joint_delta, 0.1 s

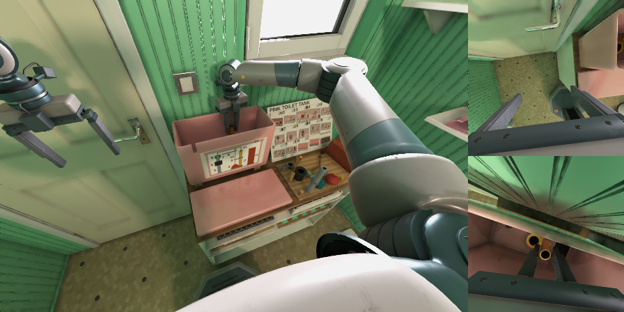R joints 95 34 -99 84 -86 84 -141, 692 -218 994, 0 0 -100, 18 -98 0, 34. L joints 105 49 -89 110 -76 98 -118, 554 263 1135, 0 0 -100, 0 -100 0, 128. Torso joints 746. Base. Head -20 48. Camera 131 -26 1469, 63 -23 -75, -34 -94 0

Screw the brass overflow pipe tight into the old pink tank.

R501501497504498496268500 B500500500
